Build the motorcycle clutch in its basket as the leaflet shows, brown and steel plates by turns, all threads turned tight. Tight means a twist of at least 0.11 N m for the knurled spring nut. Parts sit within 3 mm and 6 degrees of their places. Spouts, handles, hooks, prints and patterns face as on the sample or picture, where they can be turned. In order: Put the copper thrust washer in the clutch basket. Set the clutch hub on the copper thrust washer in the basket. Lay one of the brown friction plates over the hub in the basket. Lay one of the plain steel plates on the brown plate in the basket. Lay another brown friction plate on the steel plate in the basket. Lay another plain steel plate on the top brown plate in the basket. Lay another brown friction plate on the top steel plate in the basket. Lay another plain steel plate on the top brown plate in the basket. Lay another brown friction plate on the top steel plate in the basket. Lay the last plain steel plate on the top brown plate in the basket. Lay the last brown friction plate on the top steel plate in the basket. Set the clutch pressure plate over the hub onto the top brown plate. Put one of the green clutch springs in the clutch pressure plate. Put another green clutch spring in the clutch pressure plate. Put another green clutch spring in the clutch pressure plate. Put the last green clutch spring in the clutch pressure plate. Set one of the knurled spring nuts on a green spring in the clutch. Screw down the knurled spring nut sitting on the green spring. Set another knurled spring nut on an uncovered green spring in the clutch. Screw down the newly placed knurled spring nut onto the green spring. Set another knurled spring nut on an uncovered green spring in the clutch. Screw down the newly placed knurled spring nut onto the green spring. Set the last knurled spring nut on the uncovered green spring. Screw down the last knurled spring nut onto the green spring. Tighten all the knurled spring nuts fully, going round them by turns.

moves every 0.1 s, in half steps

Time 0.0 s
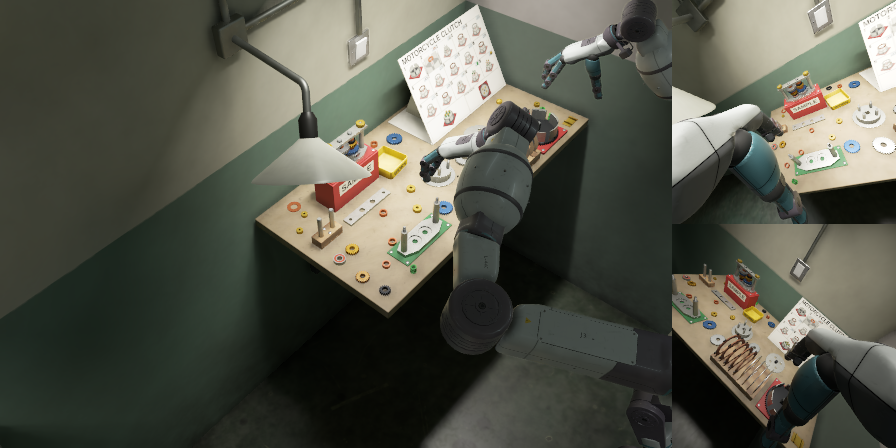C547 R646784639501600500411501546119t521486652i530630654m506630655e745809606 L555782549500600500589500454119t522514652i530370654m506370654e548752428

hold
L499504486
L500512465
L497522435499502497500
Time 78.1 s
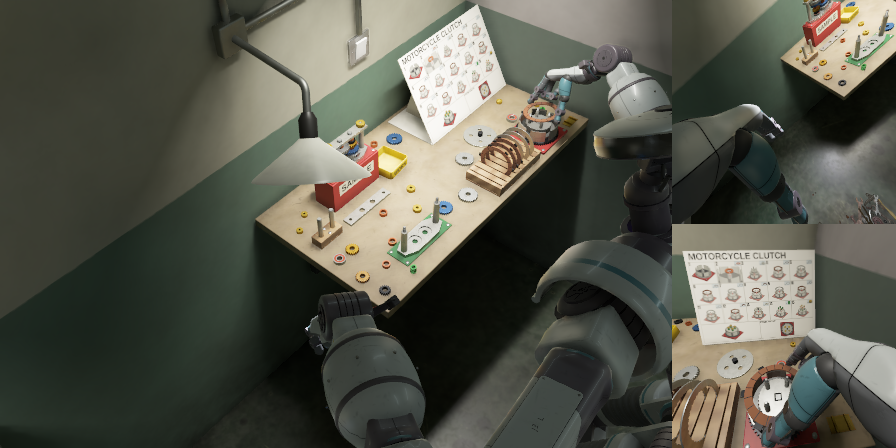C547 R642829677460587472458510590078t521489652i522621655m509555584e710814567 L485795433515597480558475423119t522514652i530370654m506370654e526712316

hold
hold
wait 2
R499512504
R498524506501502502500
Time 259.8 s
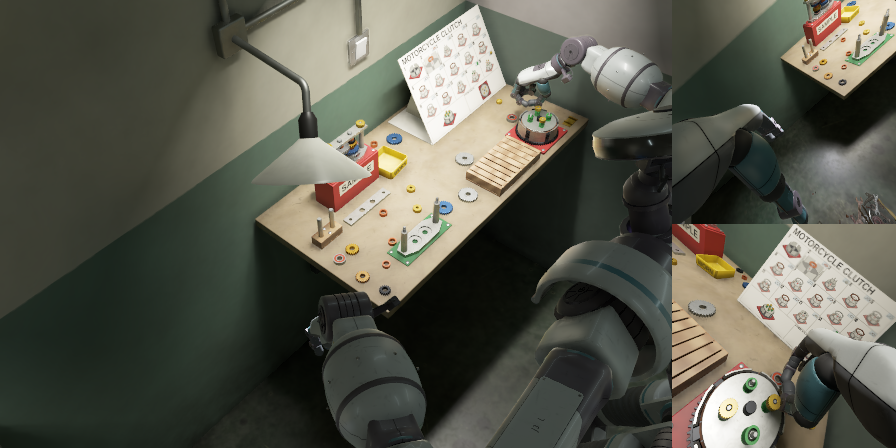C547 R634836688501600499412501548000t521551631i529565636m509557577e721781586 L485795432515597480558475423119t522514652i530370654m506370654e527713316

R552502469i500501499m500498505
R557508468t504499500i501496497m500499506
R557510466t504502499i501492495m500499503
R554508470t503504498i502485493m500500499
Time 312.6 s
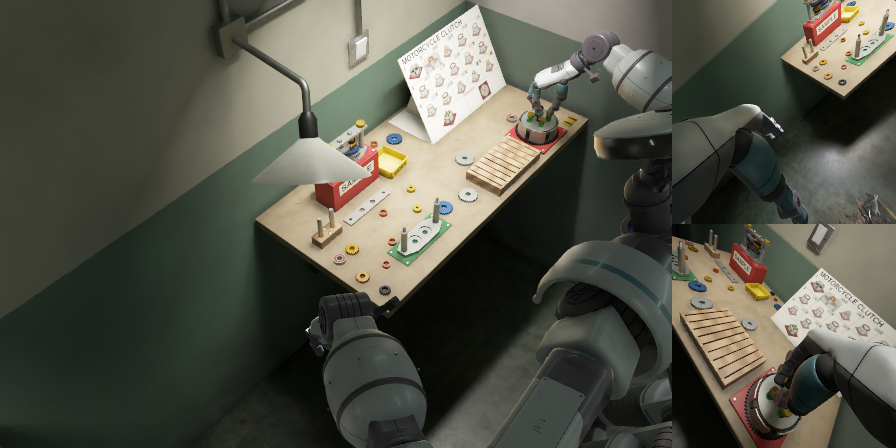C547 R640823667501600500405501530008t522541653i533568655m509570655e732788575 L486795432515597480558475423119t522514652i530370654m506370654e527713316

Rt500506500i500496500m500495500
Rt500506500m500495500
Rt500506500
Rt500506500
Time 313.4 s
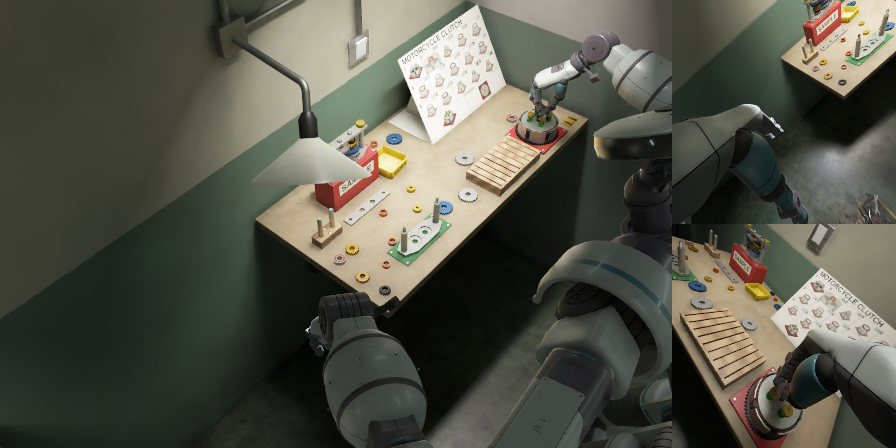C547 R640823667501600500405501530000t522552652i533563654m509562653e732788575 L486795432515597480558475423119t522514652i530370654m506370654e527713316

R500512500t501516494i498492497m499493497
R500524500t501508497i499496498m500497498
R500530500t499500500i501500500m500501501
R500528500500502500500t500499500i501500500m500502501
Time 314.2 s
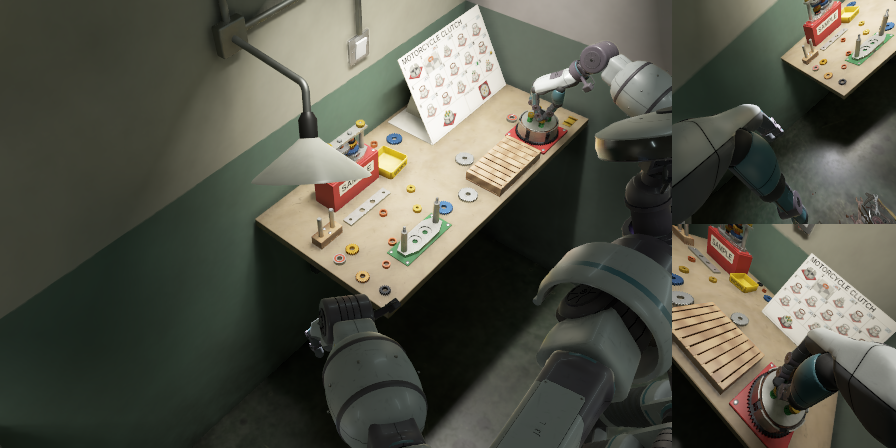C547 R639829667501600500413500550000t521550652i534563654m509562652e731794571 L486795431515597480558475423119t522514652i530370654m506370654e527712316

R502532499498584499500t501508498m500499501e498558456
R502532499498588499500t502509498i498494499m500497500e491552464
R501532498498592499500t502510497m500496500e473558471
R501532498498598499500e449562481
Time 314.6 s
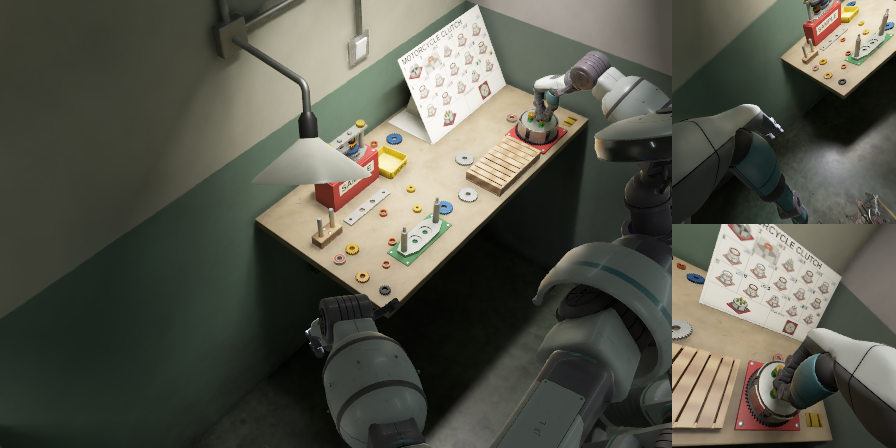C547 R640829667501600500462500592000t520550653i533560654m509562652e728805565 L486795431515597480558475423119t522514652i530370654m506370654e527713316

R500532500498606499500t503512496i499495498
R498532499498610499500t503513496m499495499
R496532499499602498500t503514495i499496498
R496530499499564498500t504516495i498496498m499495499
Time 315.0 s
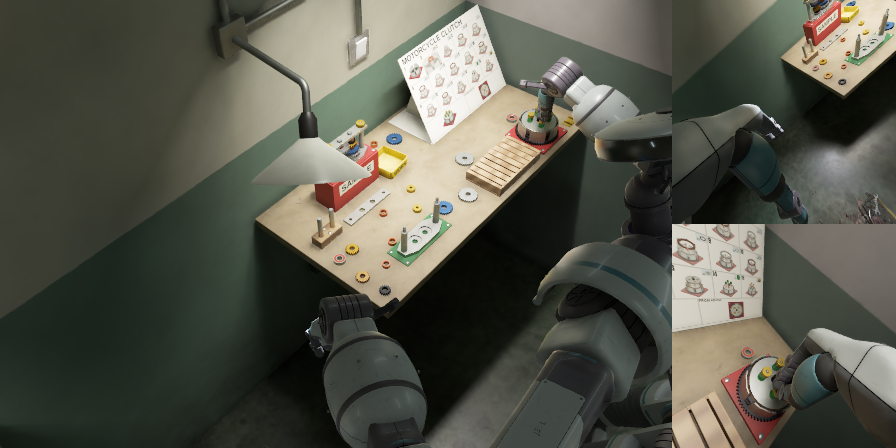C547 R640828667500600501534499594000t518550653i533558653m508562652e710815567 L486795432515597480558475423119t522514652i530370654m506370654e527713316

R496528499499526498500t504517494i498496498m500494498
R498512499t505518494i498495498e505492505
R498496499e513482512
R498478499t504519493i498492497m499492497
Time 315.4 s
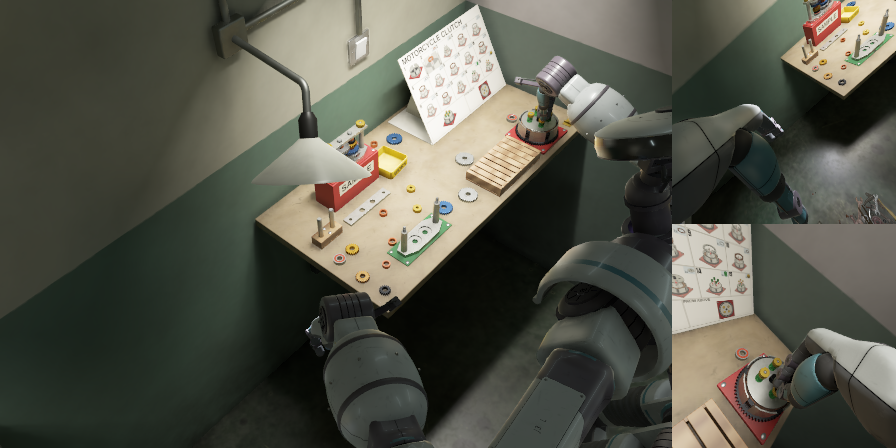C547 R640828667501600500538500592000t520551653i533561654m509562653e708814569 L486795432515597480558475423119t522514652i530370654m506370654e527713316

R497464497t503519493i498491496
R499468498t502511496i499497498m499496498
Rm499497498
Rt502514495i498496498m499495498
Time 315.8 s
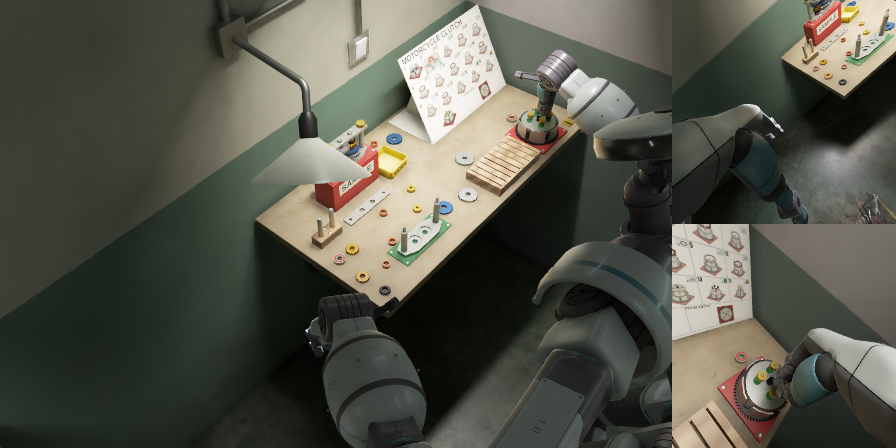C547 R639823667501600500539500592000t521552652i533562654m509563653e708812571 L486795432515597480558475423119t522514652i530370654m506370654e527713316

Rt503521492i497491496m499491496
Rt503523491m499490495
Rt503521492m499491495
Rt503518493i498492496m499492496
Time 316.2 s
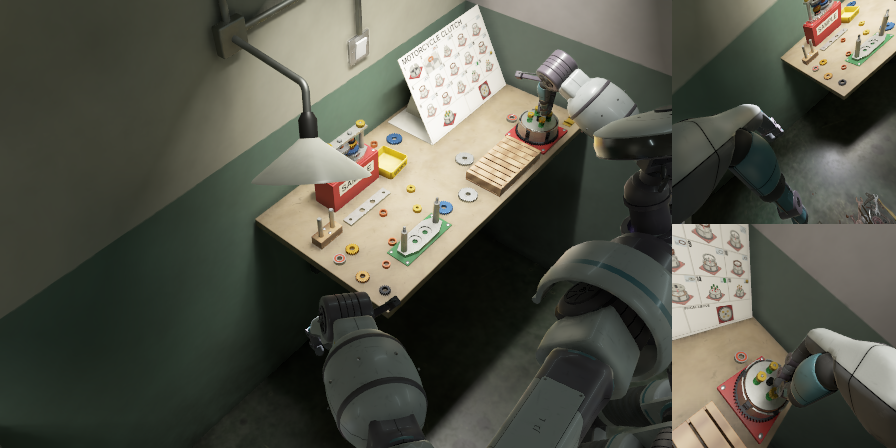C547 R639823667501600500539500592000t521553652i533562654m509562654e708812571 L486795432515597480558475423119t522514652i530370654m506370654e527713316

R500500500t502510496i500496498m499496498
Rt502505497i500498499m499499499
Rt502500499i501501500m499501500
R499502502500496500500t501498499m499502500
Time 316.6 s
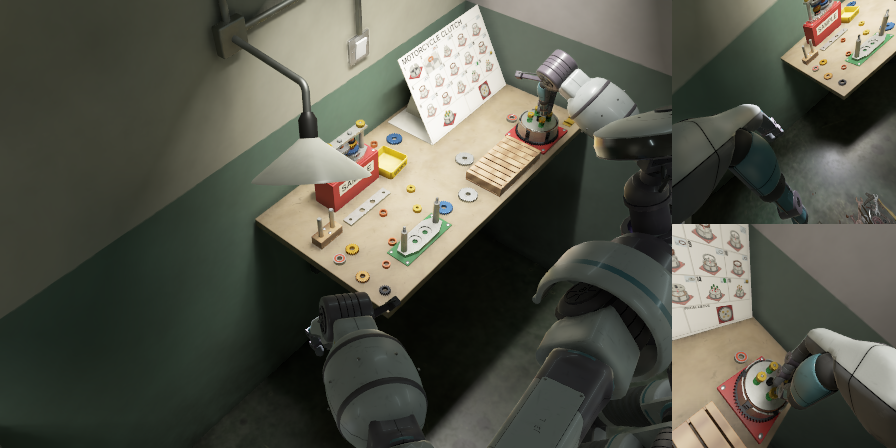C547 R639823667501600500538500592000t521552652i534564654m508563654e708812571 L486795432515597480558475423119t522514652i530370654m506370654e527713316

R499504510500462500500
R502506523500420500500m500501501
R504506530500398500500
R503506532499396502500t501503500i500499500m500498500
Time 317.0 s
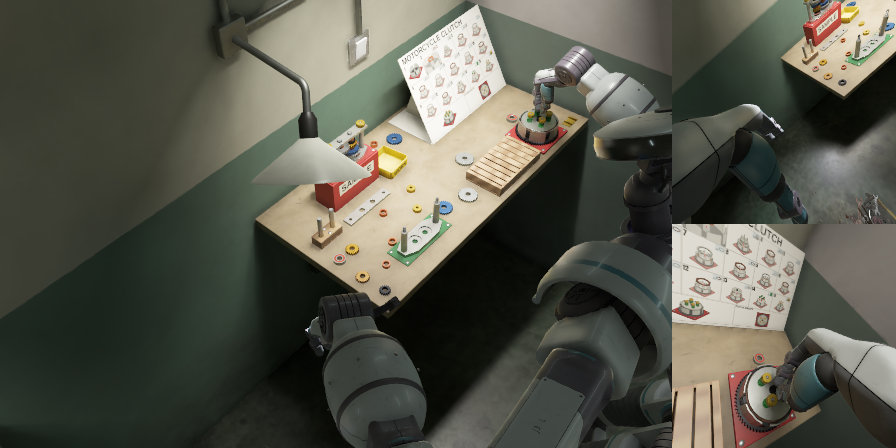C547 R640824672503600500481501598000t522550651i534564654m508565655e719806570 L486795432515597480558475423119t522514652i530370654m506370654e527713316

R502506530501404504500t503514496i498494498m500493497
R501504527501412504500t504524490i497489495m499488493
R501504527501416502500t503515494i498492497m500492496
R501506527499416502500t502506497i499496498m500497498
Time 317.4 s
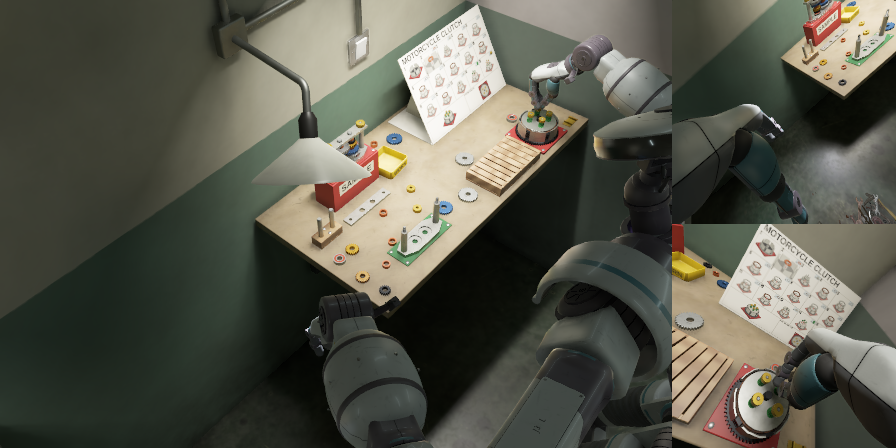C547 R640826678503600501425501566000t522555651i535563654m508562653e726796574 L486795432515597480558475423119t522514652i530370654m506370654e527713316

R501506525499418504500t501498500i499500500m501501500e475458545
R502508523499428504500t500497501i500501501m500502501
R502516515498458501500
R499526504
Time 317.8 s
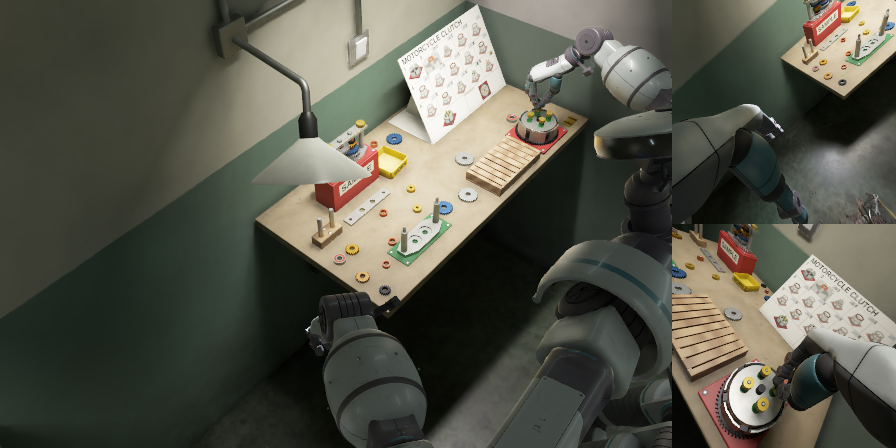C547 R640828682501600500405501530000t522551652i535565655m508563653e720790581 L486795432515597480558475423119t522514652i530370654m506370654e527712316

R498528499498506499500i500499499
R501532498498522499500e503526482
R502532499498550499500t501507497i499494498m500498500e496562462
R502532499498574499500t502518493i497489497m500493498e500572450
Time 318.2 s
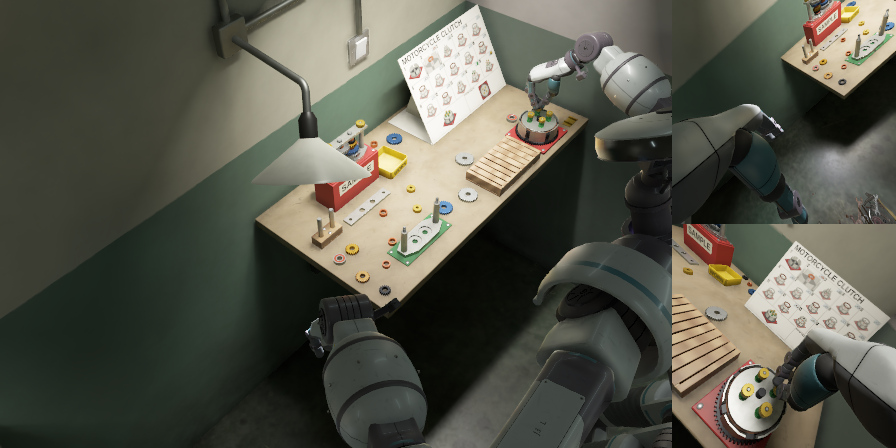C547 R639829682500600501415500553000t522550652i535563654m508561652e719795578 L486795431515597480558475423119t522514652i530370654m506370654e527712316

R502532499498586499500t503527489i495485495m499489496e504558455
R501532498498588499500e498548464
R499532498498590499500m499490496e479550473
R498530499499596498500i496487494e455552481
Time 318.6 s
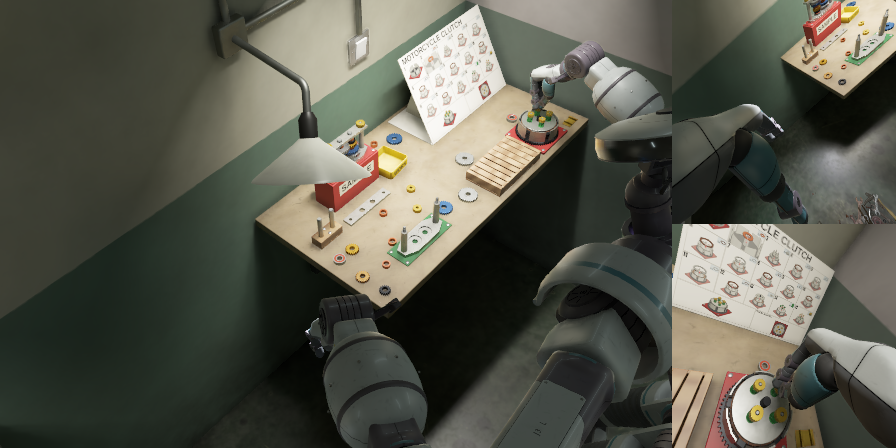C547 R640829681500600500465500594000t520554651i534560654m506560653e718805572 L486795431515597480558475423119t522514652i530370654m506370654e527713316

R498530501501602498500t505524490e432552491
R498530501501606498500
R497528503501598498500
R495528503501560496500i494490495
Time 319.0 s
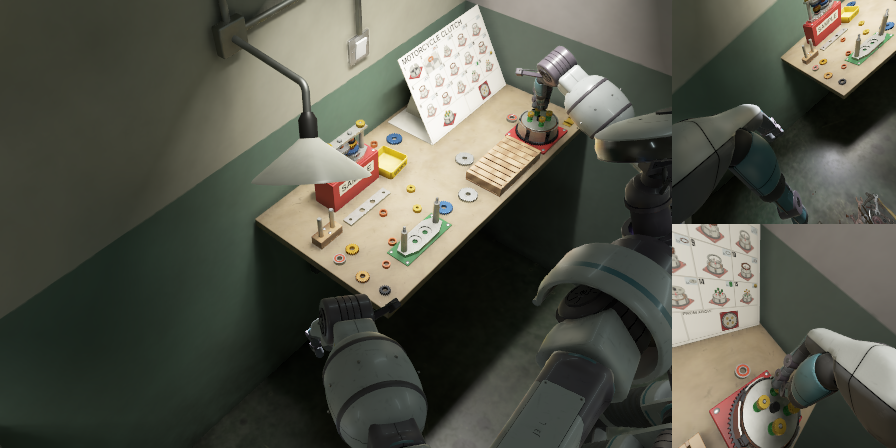C547 R639829681500600500535500594000t519556651i535558653m505560653e701813572 L486795431515597480558475423119t522514652i530370654m506370654e527713316

R497524503499522496500m502490494
R501508504e508488509
R503492505e515480513
R503472505
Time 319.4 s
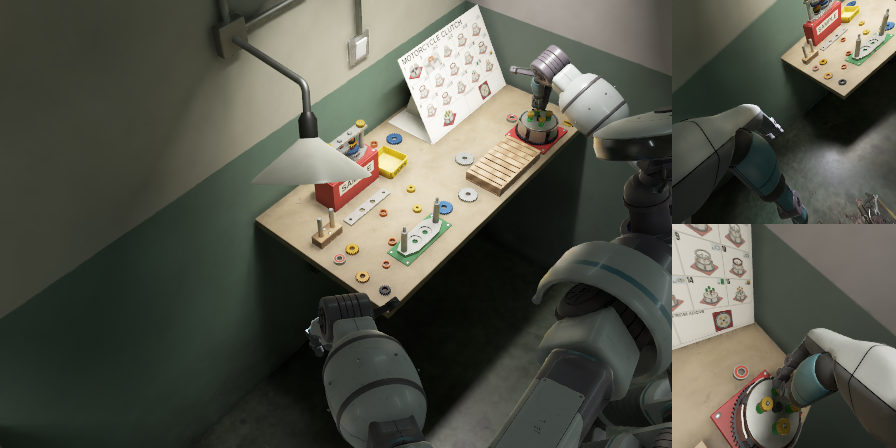C547 R639828681501600499538501593000t520557651i534560654m506561653e700812574 L486795432515597480558475423119t522514652i530370654m506370654e527713316

R503458505
R503458505
Rt504520491i497492495m501491494
hold
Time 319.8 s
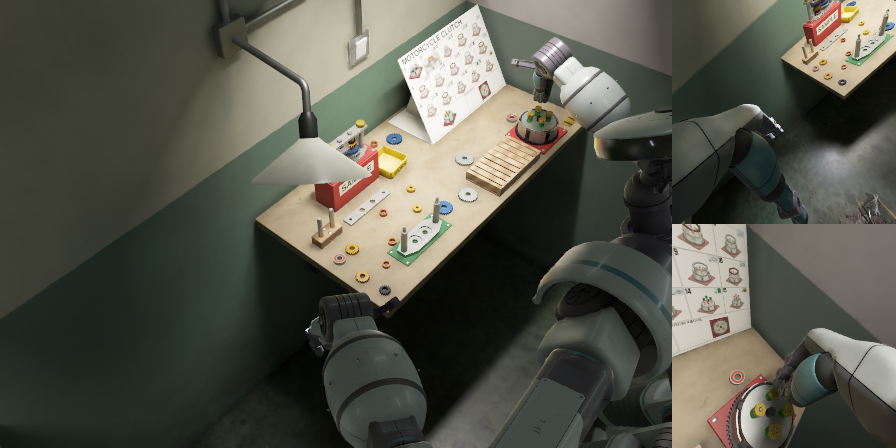C547 R639822681501600500538500592000t520558650i534561654m506562653e700810576 L486795432515597480558475423119t522514652i530370654m506370654e527713316

Rt505521491i496490495m501490494
hold
hold
R497502495500472500500t504515493i498491496m500490495
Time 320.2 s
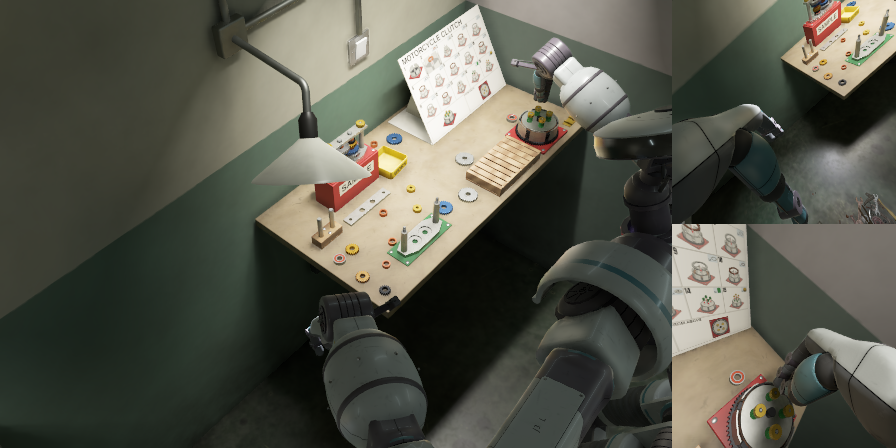C547 R639823682501600500536500593000t520559650i533563654m508563654e700810576 L486795432515597480558475423119t522514652i530370654m506370654e527713316

R491506487500426500500t502501498i500501499m500500498
R488508482500398500500t501487501i502513502m500509501
R488508482499390502500t501482502i501511501m500512502
R491504489501418504500i501510501
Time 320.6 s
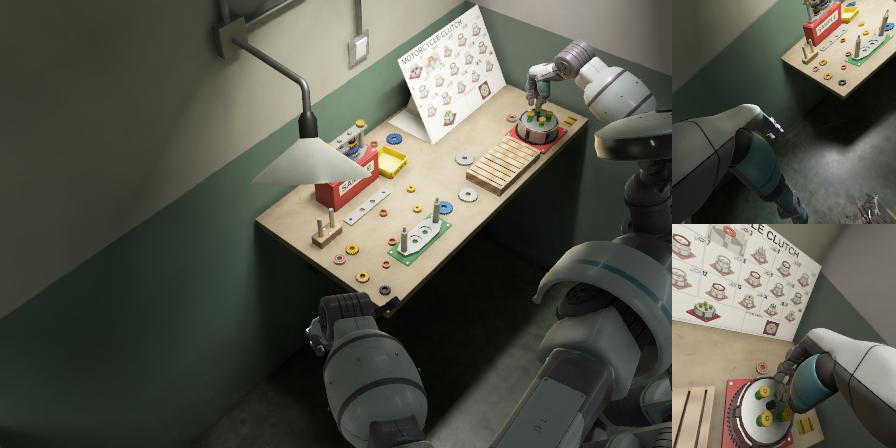C547 R637825678503600500466501594006t522546652i535573655m508572655e715805573 L486795432515597480558475423119t522514652i530370654m506370654e527712316

R495500496501462504500
Rt500497501i500502500
Ri499500500m501500500
R500500500499500502500t500498501i499498500m501499500
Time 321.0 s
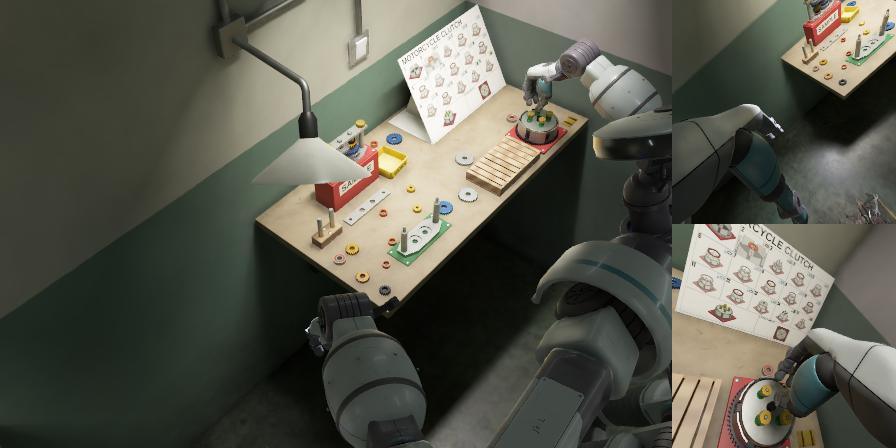C547 R636825678501600501458500591015t522540653i534575655m508575655e718804572 L485795432515597480558475423119t522514652i530370654m506370654e527713316

R497502497500476500500t500502500i499495499m501495499
R492506491500438500500t500504500i499493499m500493499
R489508487500416500500i500494499m500494499
R489506487500408500500t500504500i500495500m500495500
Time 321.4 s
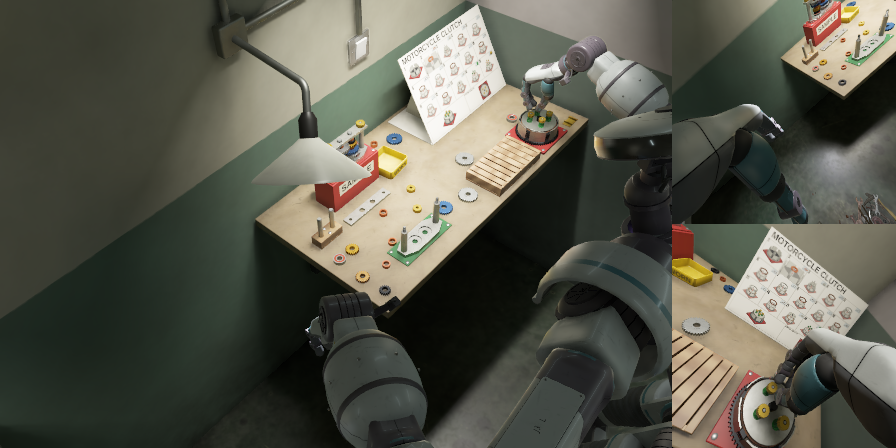C547 R634826676502600501422501563005t522543653i534568654m509569654e722799574 L486795432515597480558475423119t522514652i530370654m506370654e527713316

R487506488498408501500t500504500i500496500m500495500
R491512493498438501500e486474527
R497524497498476501500t499504500i500498500e493490510
R501528498498500499500t499504500
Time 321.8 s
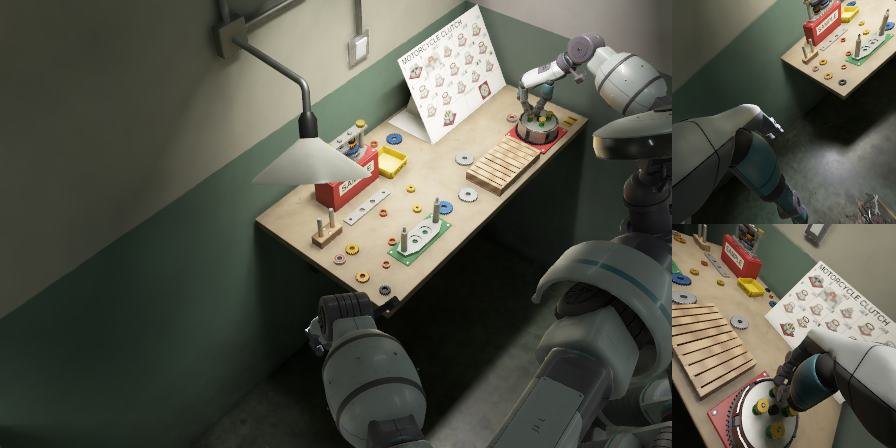C547 R632828675501600501405500531000t522547653i534565654m509563653e720794579 L485795432515597480558475423119t522514652i530370654m506370654e527713316

R502532499498512499500
R501534498496538499500e488554470
R501534498496568499500t501513496i498494498m500496499e481582451
R501534498496586499500t503523491i497489495m499491496e486576448
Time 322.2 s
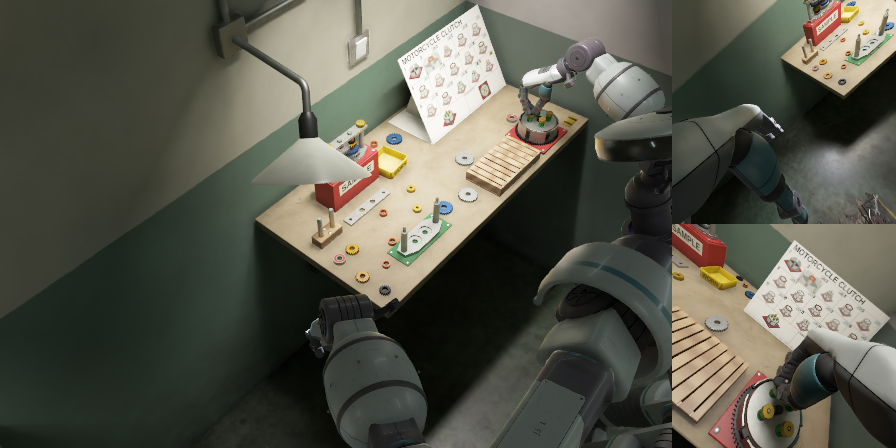C547 R632828675501600500422500562000t521550653i533563654m509563653e718802574 L486795432515597480558475423119t522514652i530370654m506370654e527713316

R501534498498592499500t503528487i496486494m499488494e483560458
R501532498498596499500t503526488m499489495e468556466
R501532498498602499500i497488495e444558476
R500532500499606498500t504524489
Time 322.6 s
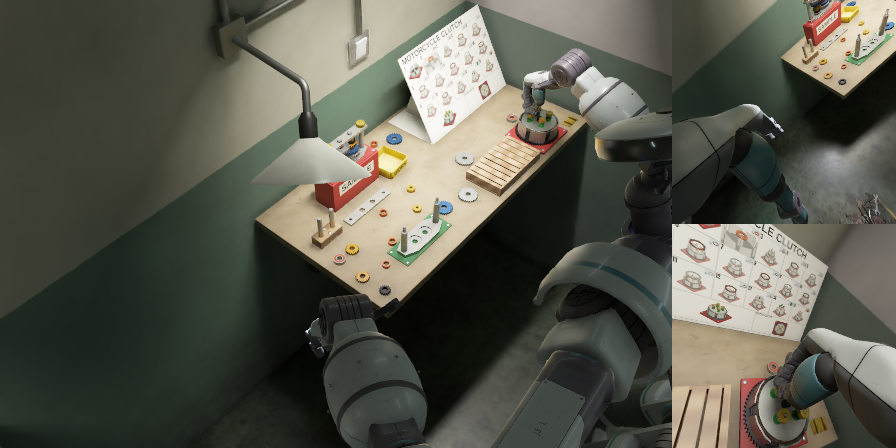C547 R632829674500600500482500598000t521552652i533563654m509561652e711813569 L486795431515597480558475423119t522514652i530370654m506370654e527713316

R498532499499608498500
R496530499499600498500
R498530499499562498500
R498526499499524496500
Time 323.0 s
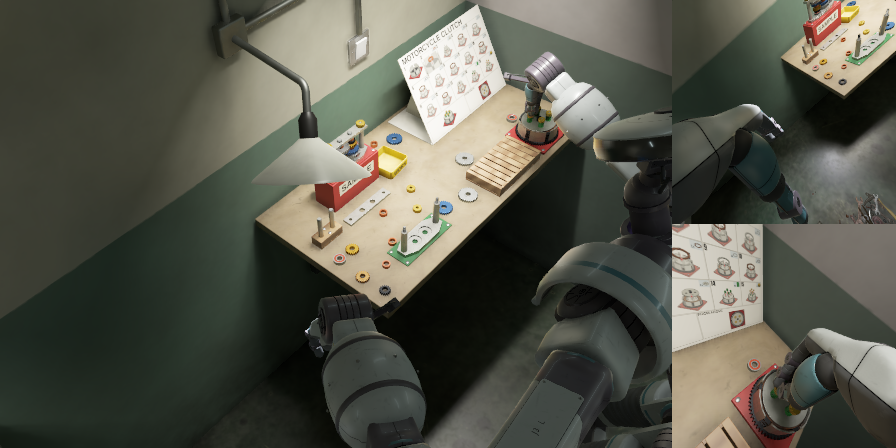C547 R632829674500600500538500593000t520552652i533562654m509561651e693819570 L485796432515597480558475423119t522514652i530370654m506370654e527713316

R500510500e510490507
R502492501e515482513
R502474501e507484512
R500462500
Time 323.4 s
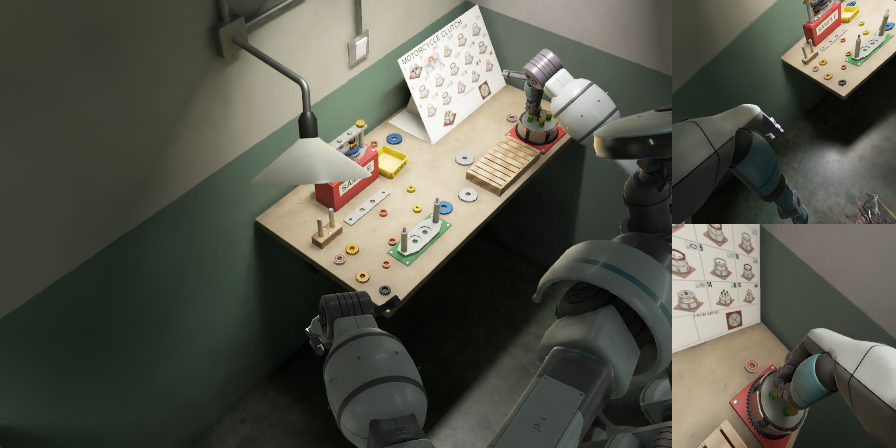C547 R632825675501600500539500592000t522552652i533562654m509561652e694816572 L486795433515597480558475423119t522514652i530370654m506370654e527713316

R499472498
R499490498
hold
hold
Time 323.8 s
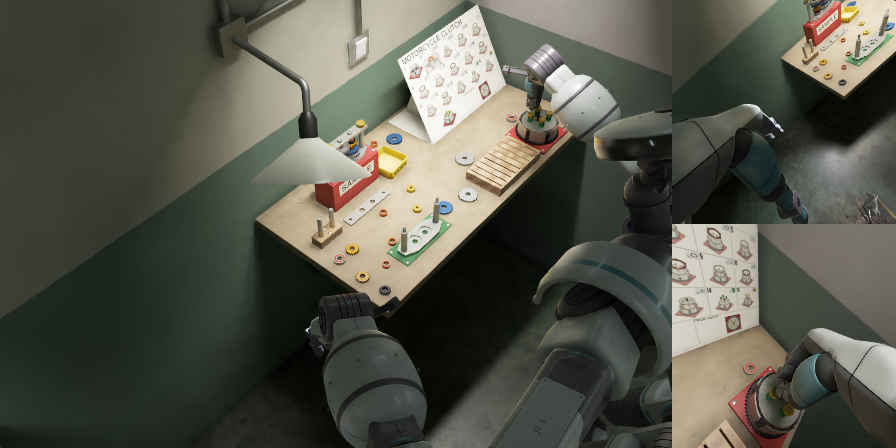C547 R632823674501600500539500592000t522552652i533562654m509561652e694815573 L486795432515597480558475423119t522514652i530370654m506370654e527713316

hold
R502502501500492500500
R515504500500454500500t502519493i498491496m499493497
R529506500500412500500t502511496i499495498m498497499
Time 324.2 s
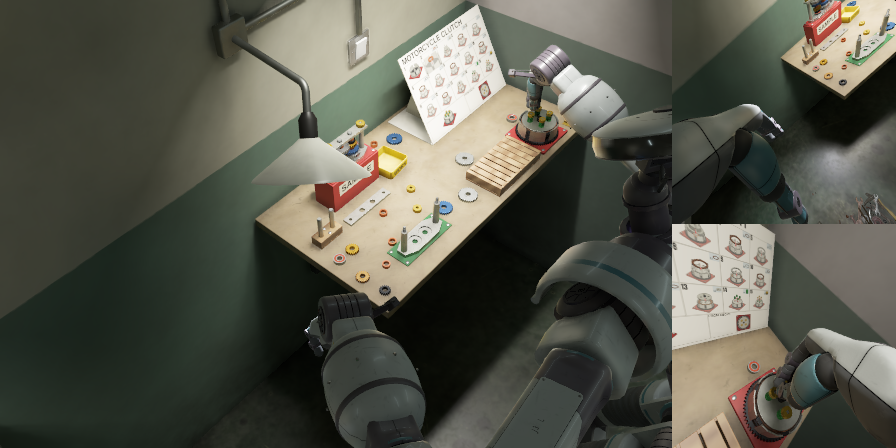C547 R633824674502600500516500599000t522552652i533562654m509561653e699815572 L485795432515597480558475423119t522514652i530370654m506370654e527712316

R539506501499394502500t501504498i500499499m499501500
R539506501499394502500t501498500i500502501m499503502
R533506501501400504500
R529506502501408504500
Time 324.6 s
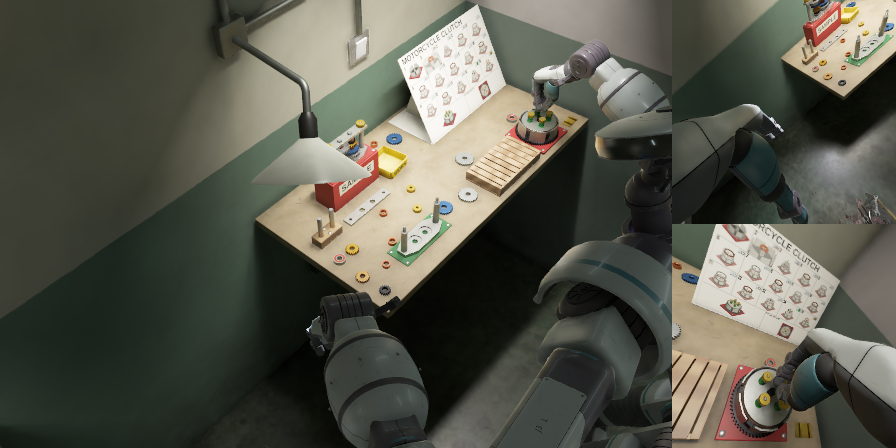C547 R641825674502600501444501583000t522550652i534564655m508564654e721806569 L486795432515597480558475423119t522514652i530370654m506370654e527712316

R529504502499412502500m500501500e534460512
R530504502499412502500t501509497i499495498m500496498e514460525
R529506502499414502500t503519492i498490496m499491495e498462530
R518516501498444501500t503523490i497488495m499489494e489478524
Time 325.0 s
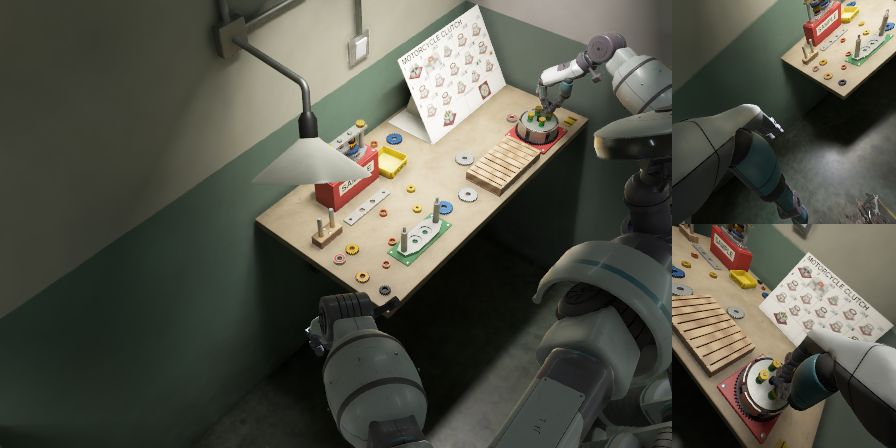C547 R647826675501600502406500534000t522553651i534563654m508561653e725798573 L486795432515597480558475423119t522514652i530370654m506370654e527712316

R506522502496478501500t502515494i498493497m499494497e490494512
R500530500496500501500t501506497i499497498m500498499
R502534501498514499500t501499500i500501500m501502501
R502536501499542498500t500496500i501503501m501503501
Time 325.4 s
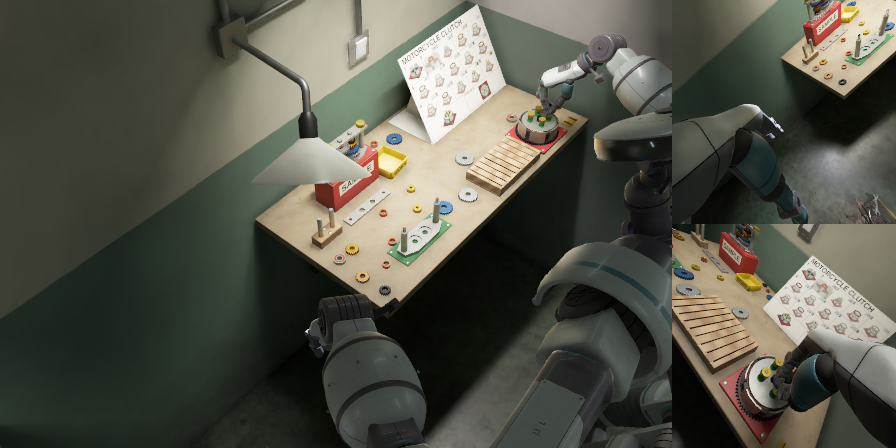C547 R647828674500600500408500538000t522551651i534561653m508562653e724797574 L485795431515597480558475423119t522514652i530370654m506370654e527713316

R502536501499572498500e519540455
R502536501499588498500m500502501e509548453
R502536501499590498500i502505502e495550459
R502536501499592498500e476552468
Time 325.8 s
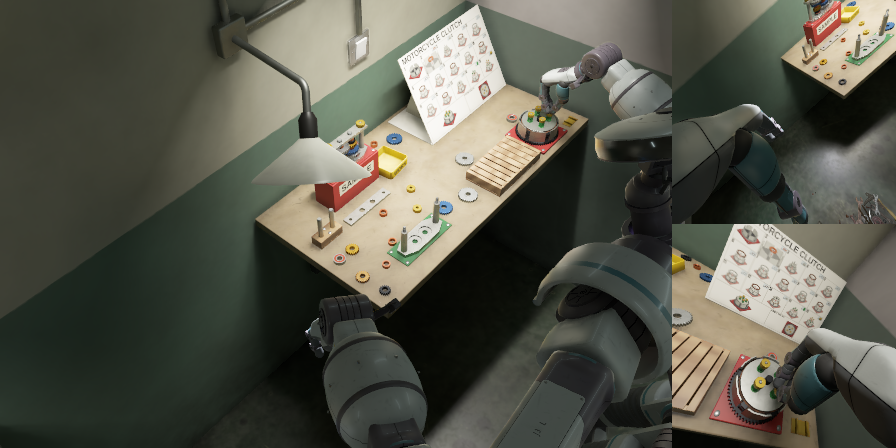C547 R647828674500600500448500585000t521548651i533560653m508563653e726805566 L486795431515597480558475423119t522514652i530370654m506370654e527713316

R502536501499596498500e454556479
R502534501499602498500m501500500
R500534500499606498500
R500534500499602498500
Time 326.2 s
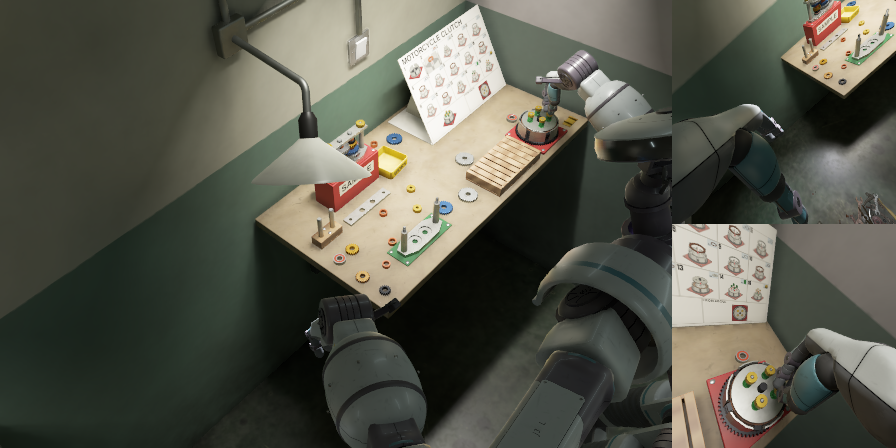C547 R647828674500600501520499598000t521548651i534559652m509564653e713815565 L486795431515597480558475423119t522514652i530370654m506370654e527713316

R500532500499564498500m500499501
R500530500497524497500i502507503
R502514501t501501500
R502498501
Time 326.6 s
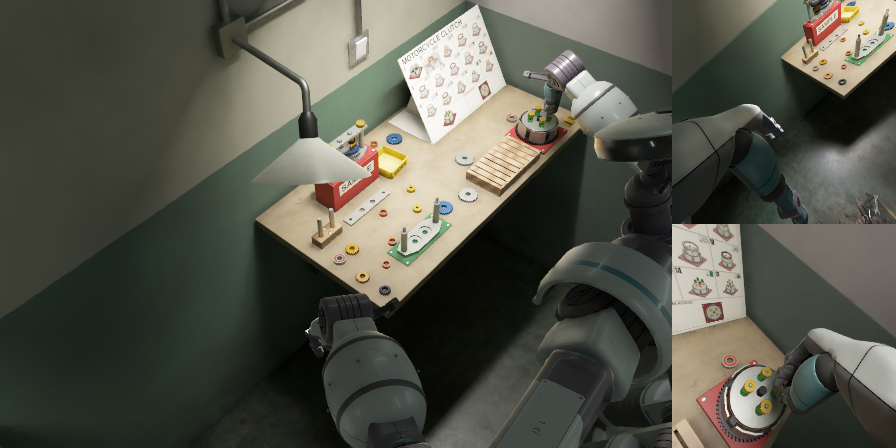C547 R646828674500600500538500593000t520548651i534560653m509563654e705817567 L486795432515597480558475423119t522514652i530370654m506370654e527713316

R501480502
R501466502
R500472500t501511497i498496498m500495497
R501490498t503521493i497490496m499490495
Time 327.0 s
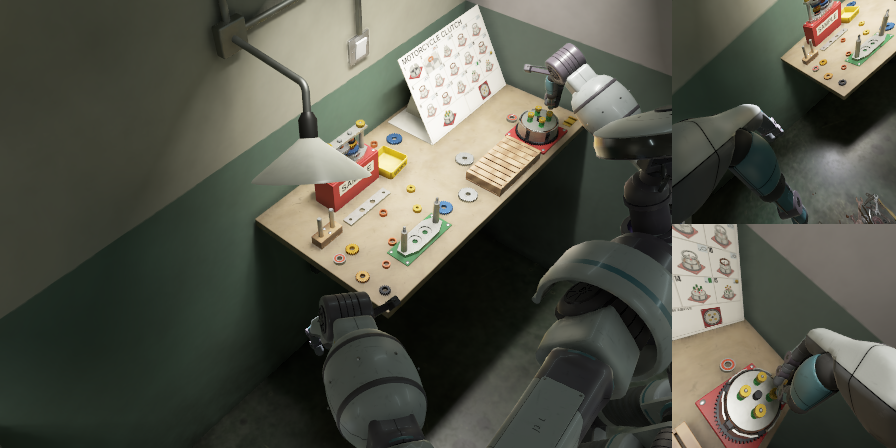C547 R647823674501600500538500592000t522551651i534564654m509562654e704815569 L486795432515597480558475423119t522514652i530370654m506370654e527712316

Rt503525490i496487494m499488493
Rt502516494i498492497m499492496
Rt501508497i498496499m499495498
Rt500501499i499500500m498499499
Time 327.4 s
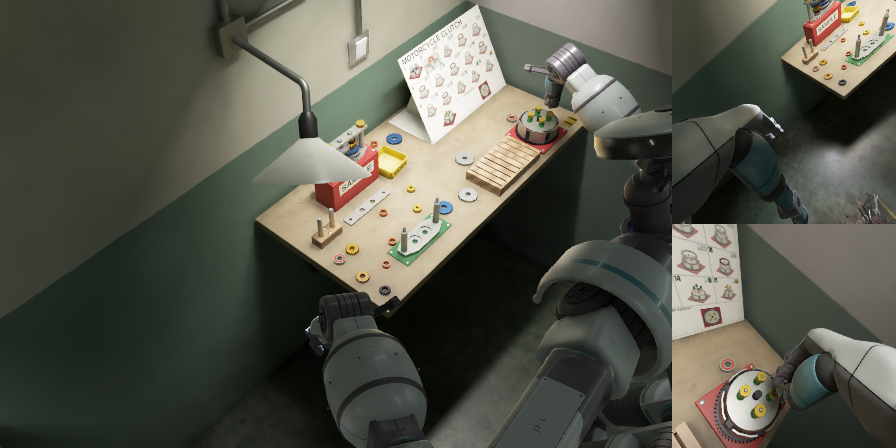C547 R647823675501600500538500592000t522553650i535563654m509562654e704815569 L486795432515597480558475423119t522514652i530370654m506370654e527712316

R495502495500476500500t500495501i500502501m499502501
R491506489500432500500
R488508484500400500500
R488506484500390500500t500503499i499498499m500498499
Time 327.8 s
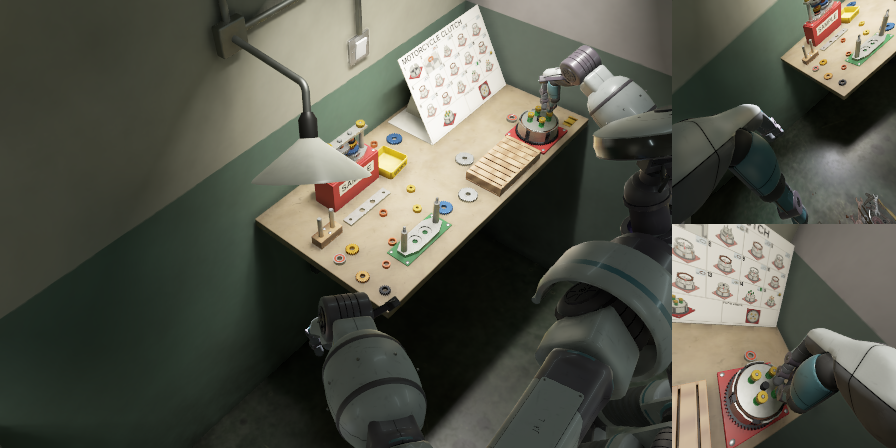C547 R644824672502600500486501599000t522549651i535565655m508564654e715813566 L486795432515597480558475423119t522514652i530370654m506370654e527712316

R488506484501390502500t501515495i498492497m499493496
R485506485499394504500t503525490i496487494m499488493
R485508485499398504500t503522491i497489495m499490494
R487506488499402504500t502513495i498493497m499494497e509460527
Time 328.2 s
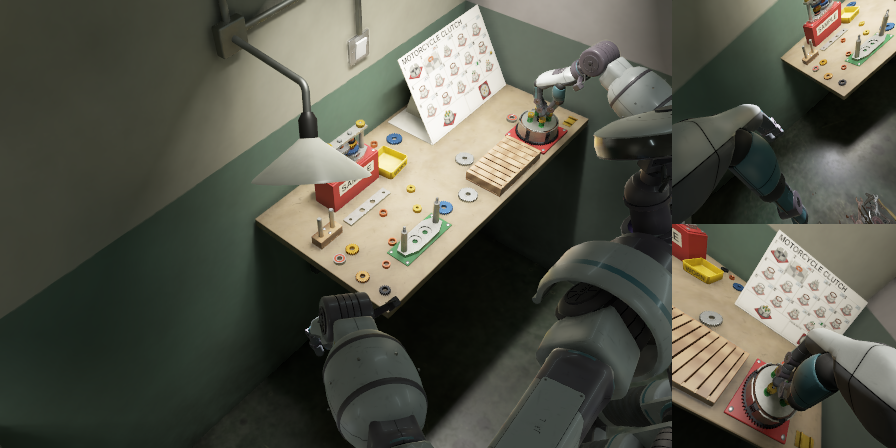C547 R641826668502600501421501561000t522554650i535563654m508561653e727803567 L486795432515597480558475423119t522514652i530370654m506370654e527712316

R489508488499410504500t500505498i499497499m500498499e490468535
R491512493498442501500t499498500i499500500m500501501e487482525
R498524499t499495501i500502501m501503501
R500526500498502501500m500502501
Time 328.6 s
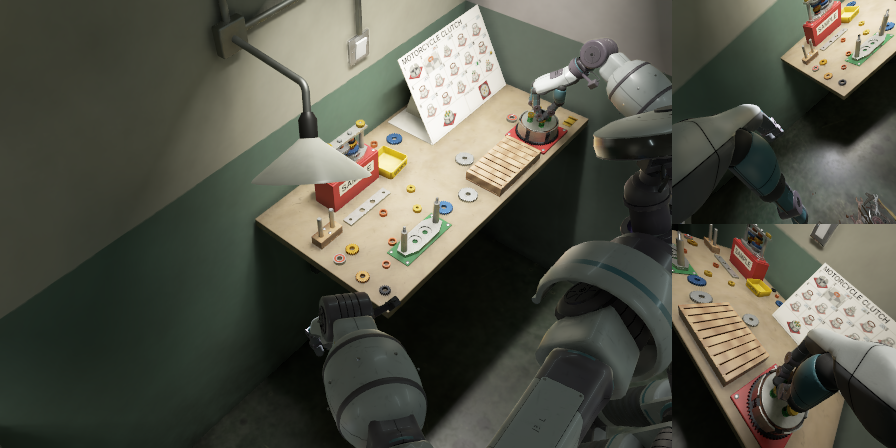C547 R640828667501600501405501531000t522552650i535565655m508562653e725799572 L486795432515597480558475423119t522514652i530370654m506370654e527713316

R502532501498516501500t499500500i500499500m500501501
R502534501498548499500i499498499m500500501
R500534500498578499500t500501501i499498499e511542455
R500534500498590499500e497554453
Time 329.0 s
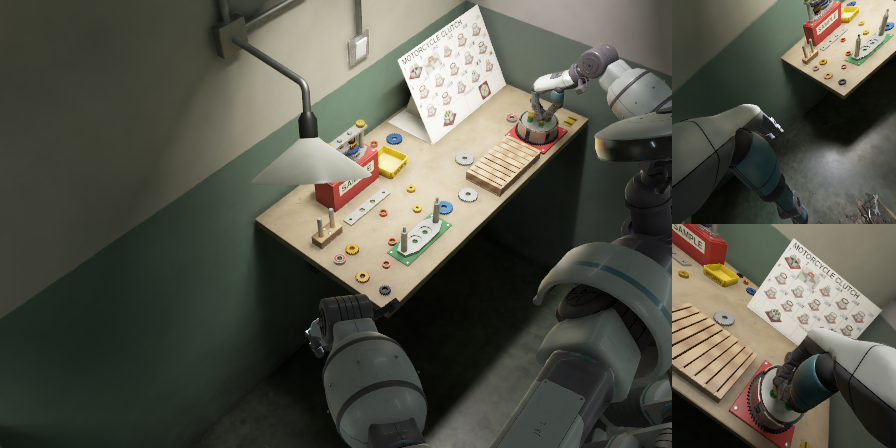C547 R640828667501600500425501566000t521551651i534563654m508562652e726803568 L486795431515597480558475423119t522514652i530370654m506370654e527712316

R500534500498594499500i499498500e478558460
R501530498498598499500t501504499m501500501e459560470
R501530498500604500500t502506498i499499499e437562480
R499530498500608500500t502507498i499499499m500499501
